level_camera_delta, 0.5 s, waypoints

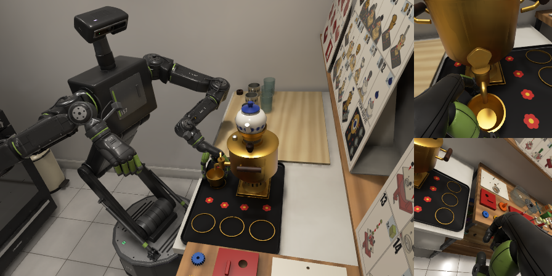R -301 570 690, 0 100 0, 83 0 -55, 8, tips 17 31 106, 18 64 108, 7 43 74, -10 41 66, -22 39 60. L -58 778 882, 0 87 -50, -100 -1 -1, 63, tips 15 -5 124, 24 -83 125, 6 -84 125, -10 -43 56, -22 -41 51. Base. Camera 827, -7 56 82, 99 12 0

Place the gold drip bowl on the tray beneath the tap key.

R500500499501500500501t499500501i500500500m500500500r500500499l500500500 L505508498500500500486t500485499i500508500m500507499r500500500l501501501 B500500500
